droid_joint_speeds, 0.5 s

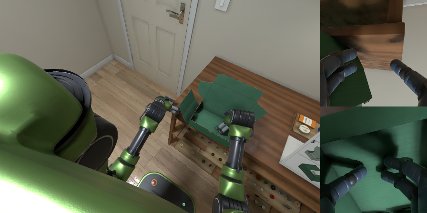R joints -17 10 103 -9 -76 -151, 562 -67 818, -1 17 -98, -99 17 4, 22, tips 0 -19 143, 12 24 144, -12 17 145. L joints 1 -17 126 -20 -54 -93, 524 208 858, 68 -37 -64, 43 90 -6, 50, tips 0 34 145, 12 -33 147, -12 -32 147. Torso joints 558. Base. Head 33 57. Camera 87 39 1550, 46 29 -84, 54 -84 0

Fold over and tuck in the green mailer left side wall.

[0.00, 0.00, 0.00, 0.00, 0.00, 0.00, 0.85, 0.000, -0.003, 0.002, 0.000, 0.000, 0.000, 0.000, 0.003, 0.002, -0.49, 0.40, -0.01, -0.49, -0.63, 0.32, 0.60, 0.000, 0.000, 0.000, 0.000, 0.000, 0.000, 0.000, 0.000, 0.000, 0.000, 0.000, 0.000, 0.000, 0.00, 0.00]
